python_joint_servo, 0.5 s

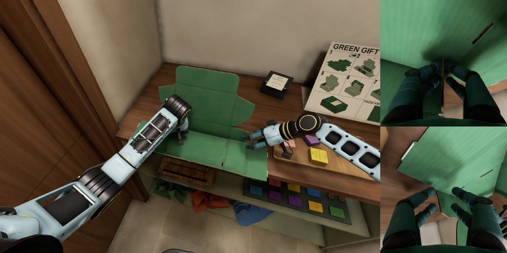R joints 58 46 -75 78 102 -50 -116, 559 -150 864, 20 60 -77, -71 63 31, 30, tips 18 -23 131, 19 23 131, -19 23 131, -19 -23 131. L joints 32 8 -32 81 6 -91 -40, 572 150 844, 33 15 -93, -37 93 2, 0, tips 17 6 130, 19 -7 130, -19 -14 131, -19 13 132. Torso joints 731. Base. Head 10 50. Camera 124 12 1427, 63 11 -77, 17 -99 0
right.servo_j([1.008, 0.800, -1.313, 1.364, 1.784, -0.864, -2.024])
right.gripper.move(0.030)
right.move_thumb(0.018, -0.023, 0.131)
right.move_index(0.019, 0.023, 0.131)
right.move_middle(-0.019, 0.023, 0.131)
right.move_ring(-0.019, -0.023, 0.131)
left.servo_j([0.559, 0.148, -0.562, 1.408, 0.107, -1.592, -0.701])
left.gripper.move(0.000)
left.move_thumb(0.017, 0.006, 0.130)
left.move_index(0.019, -0.007, 0.130)
left.move_middle(-0.019, -0.014, 0.131)
left.move_ring(-0.019, 0.013, 0.132)
torso.move(0.731)
base.move(0.000, 0.000, 0.000)
head.move(0.172, 0.876)

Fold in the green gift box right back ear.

right.servo_j([1.064, 0.832, -1.435, 1.593, 1.583, -0.761, -1.476])
right.move_middle(-0.019, 0.023, 0.132)
left.servo_j([0.550, 0.142, -0.570, 1.370, 0.105, -1.557, -0.696])
left.move_thumb(0.019, -0.016, 0.119)
left.move_index(0.019, 0.025, 0.107)
left.move_ring(-0.019, 0.013, 0.131)
torso.move(0.729)
